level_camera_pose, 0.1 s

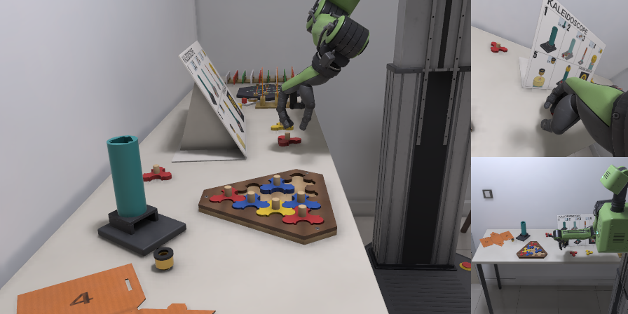R 129 265 926, -3 100 0, -78 -2 62, 23, tips 15 28 124, 24 66 125, 6 66 125, -10 40 66. Base. Camera 344, -1 35 94, 100 4 0
R532566481497600500422498562023t500500500i500500500m500500500r500500500 B500500500

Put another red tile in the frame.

B456500500
